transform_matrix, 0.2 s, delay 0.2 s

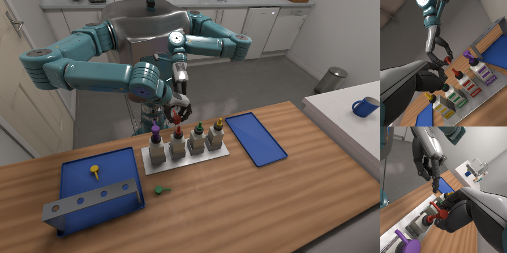R 498 -133 241, 0 -1 -100, 14 99 -1, 18, tips 15 29 124, 24 59 125, 6 64 124. L 398 -51 231, 29 -10 -95, -90 30 -31, 0, tips 33 -78 95, 29 -110 122, 5 -40 64. Base. Camera 869 -388 710, -50 44 -75, 57 81 10
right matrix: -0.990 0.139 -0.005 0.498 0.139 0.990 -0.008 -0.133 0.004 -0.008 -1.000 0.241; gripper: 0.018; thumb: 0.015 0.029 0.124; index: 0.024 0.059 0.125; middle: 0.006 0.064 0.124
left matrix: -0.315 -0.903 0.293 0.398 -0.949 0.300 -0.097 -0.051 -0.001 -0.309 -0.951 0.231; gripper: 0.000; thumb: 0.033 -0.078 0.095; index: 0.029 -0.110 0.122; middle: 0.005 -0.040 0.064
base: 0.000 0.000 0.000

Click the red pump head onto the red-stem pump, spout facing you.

right matrix: -0.995 0.097 0.000 0.501 0.097 0.995 -0.004 -0.120 -0.001 -0.004 -1.000 0.235; gripper: 0.003; thumb: 0.015 0.039 0.121; index: 0.023 0.055 0.123; middle: 0.006 0.059 0.123
left matrix: -0.316 -0.902 0.294 0.397 -0.949 0.301 -0.097 -0.052 -0.001 -0.310 -0.951 0.231; thumb: 0.032 -0.079 0.095; index: 0.029 -0.110 0.121
